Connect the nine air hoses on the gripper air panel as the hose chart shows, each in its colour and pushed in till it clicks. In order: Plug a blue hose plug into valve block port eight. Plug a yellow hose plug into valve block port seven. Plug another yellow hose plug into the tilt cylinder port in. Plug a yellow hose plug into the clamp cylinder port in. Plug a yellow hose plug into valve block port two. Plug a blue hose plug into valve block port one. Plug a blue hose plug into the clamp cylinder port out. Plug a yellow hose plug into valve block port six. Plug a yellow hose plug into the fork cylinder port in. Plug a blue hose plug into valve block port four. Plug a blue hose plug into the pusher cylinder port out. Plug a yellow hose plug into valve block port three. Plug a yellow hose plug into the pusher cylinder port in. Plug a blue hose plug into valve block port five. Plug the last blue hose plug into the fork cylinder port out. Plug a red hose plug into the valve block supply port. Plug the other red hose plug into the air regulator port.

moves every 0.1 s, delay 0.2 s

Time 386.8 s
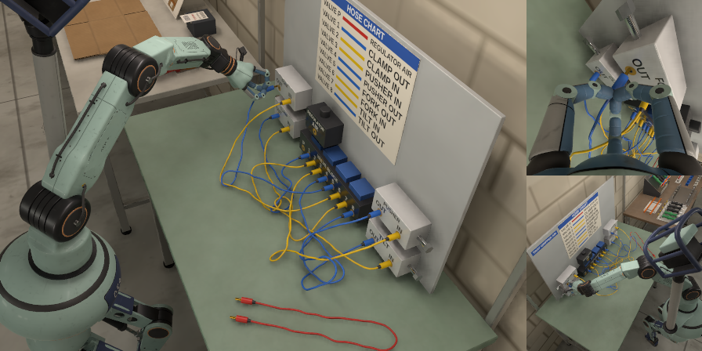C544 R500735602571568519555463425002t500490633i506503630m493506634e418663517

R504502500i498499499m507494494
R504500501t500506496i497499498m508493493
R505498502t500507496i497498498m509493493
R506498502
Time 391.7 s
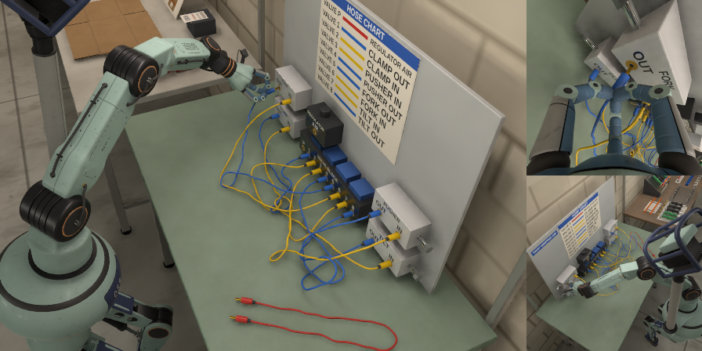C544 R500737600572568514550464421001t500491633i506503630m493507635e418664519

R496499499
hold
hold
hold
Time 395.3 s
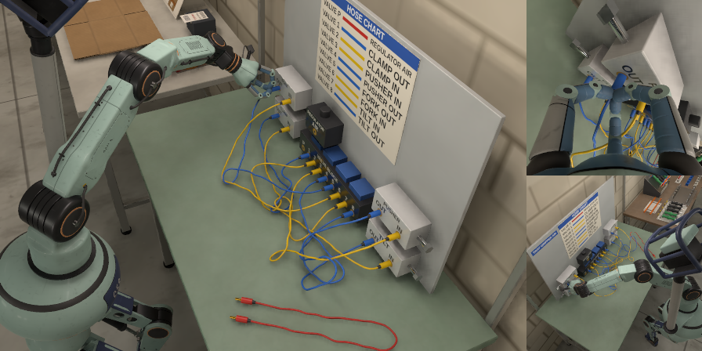C544 R505735603573567511546463420001t500491633i505503630m492507634e420670522

R504501499t500506496i497498498m509493492
R503501498t500498498i504502501m500498496
R502500498t500493499i509505502m494501498
R500499498t500493500i510506503m493502499
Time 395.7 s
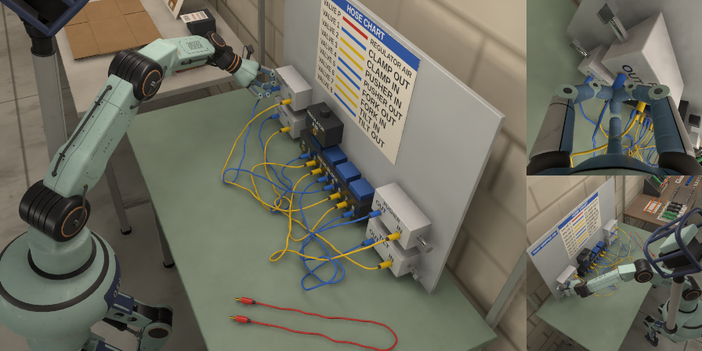C544 R505735603573567511546463420001t500491633i505503630m492507634e420669522

R497496498t500493500i507505502m492503500
R493489497t500497501i504503502m496502501
R489483494t500498500i503502500m497502500
R486478488499498499500i502501500
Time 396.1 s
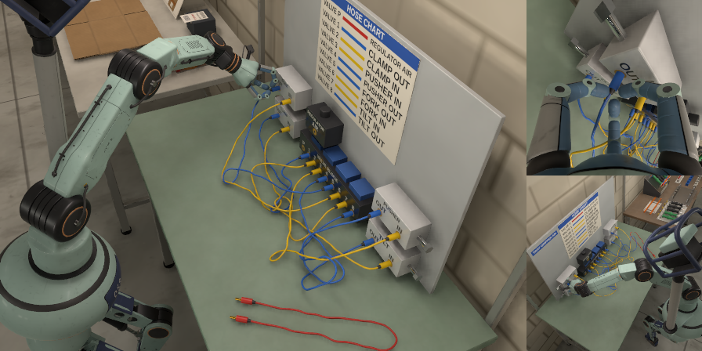C544 R505734602573567511546463419016t500483632i514508632m486508632e420668521

R485475480498495499500
R487478469495490498500
R489483461491485497500
R492490458489482496500
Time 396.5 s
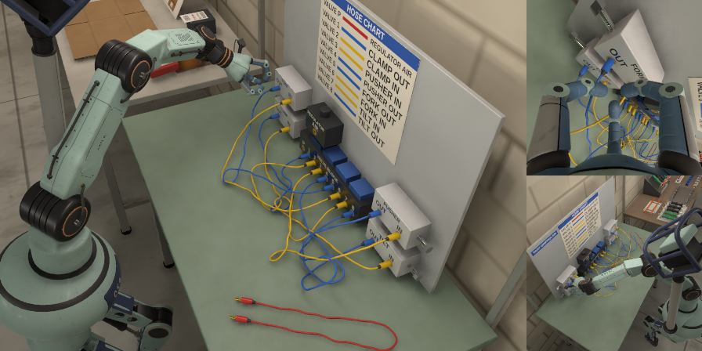C544 R499725597574566513549461422022t500481632i516509632m484510632e416658514

R494494456488480496500
R495497455488479496500
R496499453488478495500
R497501453489478495500
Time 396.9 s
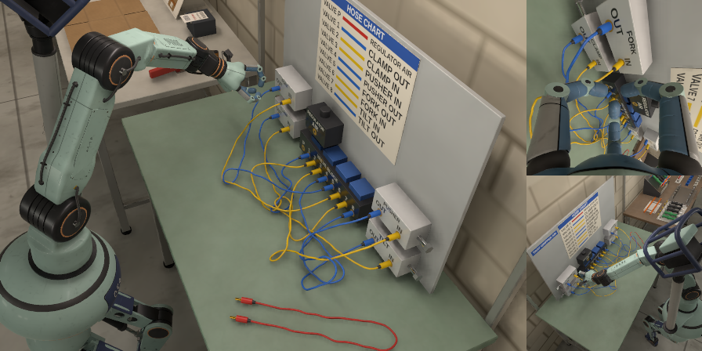C544 R495720577573564524565445447022t500481632i516509632m483510632e411644496

R498503451488478495500
R498504451488478496500
R498506451488478496500
R499507451488479496500
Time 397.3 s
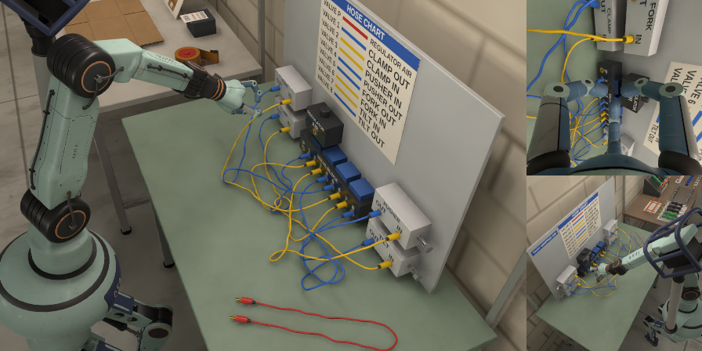C544 R494720556568563537572433482022t500481632i516509632m483510632e406635478

R499508451488480497500
R499509453488481498500
R500510455489482498500
R500511455489482498500
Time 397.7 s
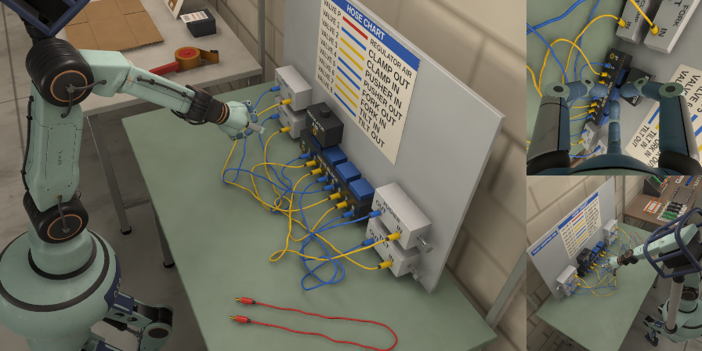C544 R493723535559566546568428517022t500481632i516509632m483510632e399631465

R501511453488482499500
R501512452488482500500
R501512452488481501500
R501512453487480503500
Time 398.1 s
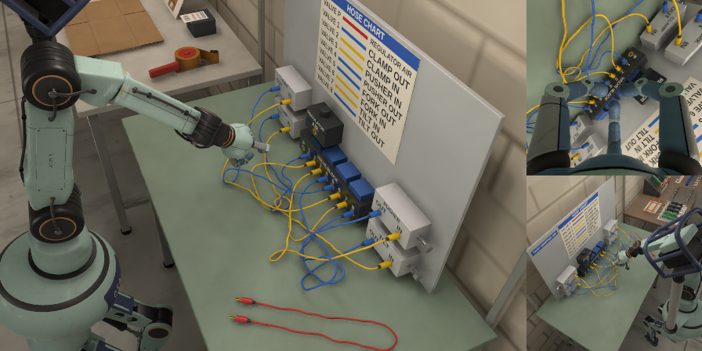C544 R493726518549572549558431543022t500481632i516509632m483510632e397630461

R502512453487479504500
R503513453488479505500
R503514452489478506500
R503514453490478508500
